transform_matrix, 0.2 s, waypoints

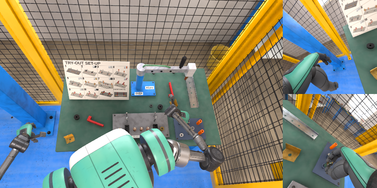R 177 -525 81, 0 0 -100, -38 -92 0, 12, tips 15 34 124, 24 62 125, 6 59 125, -10 42 57, -22 41 52. L 413 328 172, 1 -1 -100, -100 0 -1, 68, tips 15 -6 124, 24 -88 125, 6 -89 125, -10 -40 66, -22 -39 60. Base. Camera -73 -10 1336, 37 -25 -89, -42 -90 8
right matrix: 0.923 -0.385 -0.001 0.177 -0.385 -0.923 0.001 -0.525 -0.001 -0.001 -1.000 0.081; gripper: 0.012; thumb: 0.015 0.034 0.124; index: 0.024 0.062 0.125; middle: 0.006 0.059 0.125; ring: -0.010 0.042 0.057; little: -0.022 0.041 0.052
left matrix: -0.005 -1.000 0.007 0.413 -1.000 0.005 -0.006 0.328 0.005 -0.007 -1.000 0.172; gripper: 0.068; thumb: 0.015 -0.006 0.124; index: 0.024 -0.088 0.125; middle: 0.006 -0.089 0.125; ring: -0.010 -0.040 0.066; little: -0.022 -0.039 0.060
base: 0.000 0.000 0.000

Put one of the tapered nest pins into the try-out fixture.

right matrix: 0.993 -0.115 0.011 0.188 -0.115 -0.993 -0.005 -0.518 0.012 0.003 -1.000 0.086; gripper: 0.000; thumb: 0.016 0.044 0.121; index: 0.023 0.056 0.123; middle: 0.005 0.055 0.123; ring: -0.010 0.042 0.056; little: -0.022 0.042 0.051
left matrix: -0.005 -1.000 0.007 0.413 -1.000 0.005 -0.006 0.328 0.006 -0.007 -1.000 0.172; thumb: 0.015 -0.005 0.124; index: 0.024 -0.089 0.125; middle: 0.006 -0.088 0.125
